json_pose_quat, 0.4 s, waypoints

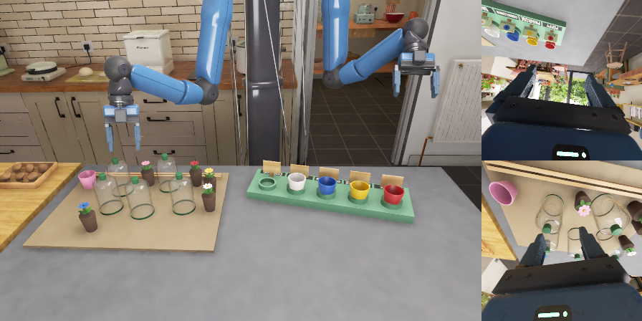R 299 -583 1053, 25 -11 -96, 3 99 -11, 65. L 462 283 1162, 64 -37 -67, 50 87 0, 94. Base. Camera 1232 -470 1487, -84 22 -50, 27 96 -4
{"right": {"position": [0.299, -0.583, 1.053], "rotation": [0.124, 0.007, 0.991, -0.055], "gripper": 0.065}, "left": {"position": [0.462, 0.283, 1.162], "rotation": [0.392, 0.237, 0.883, -0.104], "gripper": 0.094}, "base": [0.000, 0.000, 0.000]}

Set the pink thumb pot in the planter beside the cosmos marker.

{"right": {"position": [0.254, -0.689, 1.027], "rotation": [0.097, 0.033, 0.994, -0.030]}}
